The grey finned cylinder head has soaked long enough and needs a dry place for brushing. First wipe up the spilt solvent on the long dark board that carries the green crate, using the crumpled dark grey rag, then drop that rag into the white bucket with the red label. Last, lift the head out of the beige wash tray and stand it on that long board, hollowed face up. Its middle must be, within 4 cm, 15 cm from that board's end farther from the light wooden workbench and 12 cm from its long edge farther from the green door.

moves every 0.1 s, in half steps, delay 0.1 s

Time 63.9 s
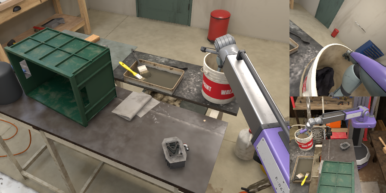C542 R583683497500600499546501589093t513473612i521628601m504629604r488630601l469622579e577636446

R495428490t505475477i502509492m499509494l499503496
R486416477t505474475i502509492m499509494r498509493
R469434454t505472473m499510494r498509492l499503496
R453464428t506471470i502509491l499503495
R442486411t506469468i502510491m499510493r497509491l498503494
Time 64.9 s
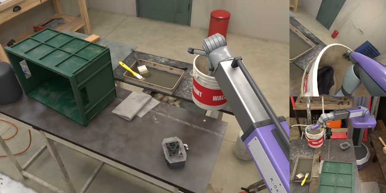C542 R562666465500600501546499589093t508474612i520628601m504630604r488631600l468624576e559623414

R440500411i503512489
R442506413t514468462i503512488
R455518430t519468462m499512491r497511489
R471536458i503513488m499513491l499502496
R487546481i504514487r497512489l499501497
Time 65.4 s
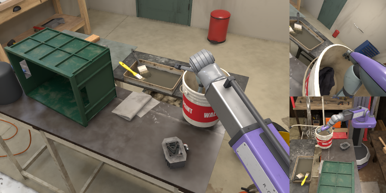C542 R549671446500600501546499589093t505474612i521628600m504630604r488631600l468625575e549627397

R496544494t520468462m499513490
R500528498m499513490r497512488
Rt519467462i504514486m498514490l500501499
R500502498t519467462l500500501
Ri504515486r496512487l500499502
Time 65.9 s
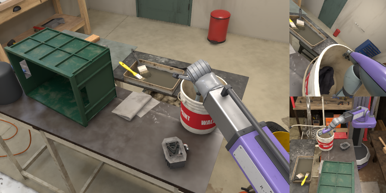C542 R549677445500600500546500589093t506474613i521629600m504631604r488632600l468625574e549633396

Ri504515485m498514489l500499502
Rt517467462l501498503
Rt515467462i504515484l501498504
Rm498515489r496513487l500499501
Rt514470468i504513488m498513491r496511489l500501499
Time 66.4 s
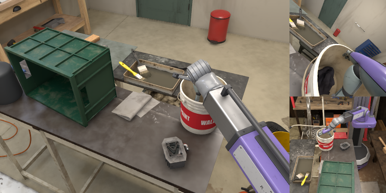C542 R549677445500600499546501589093t507474613i521629600m504631604r488632600l468623578e549633396

Rt510490496i501500501m499501502r499500500l501499502
Rt508501502i501494506m500494506r499495505l502496506
Rt503503502i500490509m500491508r499492508l502493509
Ri500488509m500489508r500490509l502492509
Rt500503501i500490507m500489508r500489509l502491509
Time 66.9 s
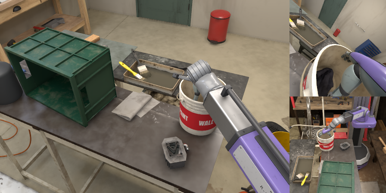C542 R548678445500600500546500589093t515476615i521619609m504622612r487623608l471616587e549633396

R502496500i500493505m500495504r500494504l501495505
R502480500t500499500i500495503m500495503r500494504l500495504
R500456498t500503502i500497501m500498500
R500432498t500516507i500491503m500494502
R500414498t500499498i500500501m500499501
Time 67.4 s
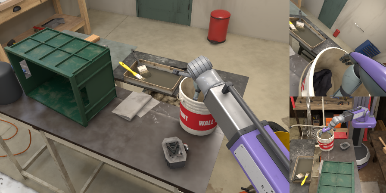C542 R549669445500600500546500589093t515482619i521609615m504613617r488613615l471608593e549626396

R502406498t500499498i500502500
R500404498t500499499i500502499
R500414498t500514504i500493502m500495502
R500432498t500501500i500501499m500500501
R502458500t500496499m500501500
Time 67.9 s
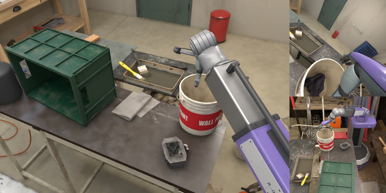C542 R549647445500600500546500589093t515489620i521607616m504610620r488613615l471608593e548607397

R500482500t500493498
hold
R500500498
hold
hold
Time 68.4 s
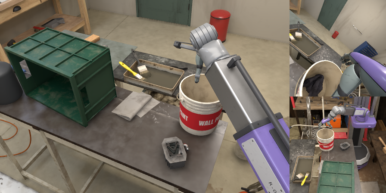C542 R549645445500600500546500589093t515482618i521611614m504613619r488613615l471608593e548605397

hold
R502500500
hold
hold
hold
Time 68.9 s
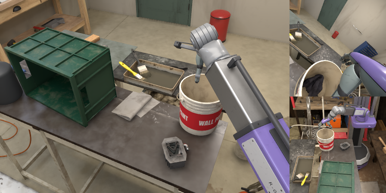C542 R549645445500600500546500589093t515482618i521611614m504613619r488613615l471608593e548605397

hold
hold
hold
hold
hold
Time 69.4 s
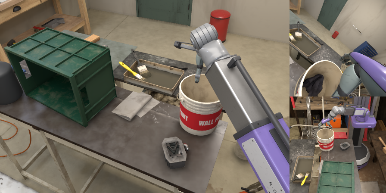C542 R549645445500600500546500589093t515482618i521611614m504613619r488613615l471608593e548605397

hold
hold
hold
hold
hold
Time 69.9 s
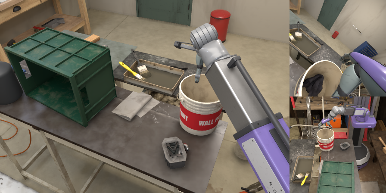C542 R549645445500600500546500589093t515482618i521611614m504613619r488613615l471608593e548605397

hold
hold
hold
hold
hold
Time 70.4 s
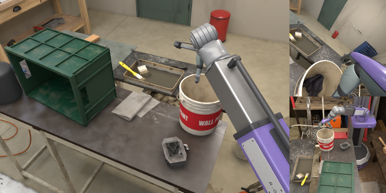C542 R549645445500600500546500589093t515482618i521611614m504613619r488613615l471608593e548605397

done
